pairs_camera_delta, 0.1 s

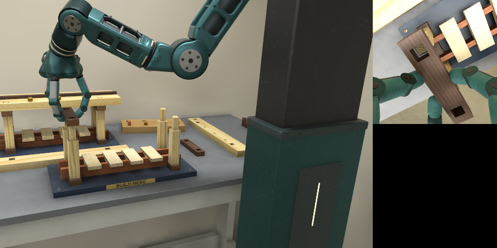R -301 -26 886, -1 96 29, 82 17 -54, 32, tips 0 -23 152, 25 14 153, -20 11 151. Base. Camera 425, 5 -96 -28

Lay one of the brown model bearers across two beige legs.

position x=+0 y=+3 z=+1 rotation rx=+0.0 ry=+0.0 rz=+0.0 grip=-15 thumb thumb_x=+1 thumb_y=+4 thumb_z=-2 index index_x=-15 index_y=-10 index_z=-7 middle middle_x=+7 middle_y=+2 middle_z=-2 | base forward=+0 left=+0 turn_left=+0.0
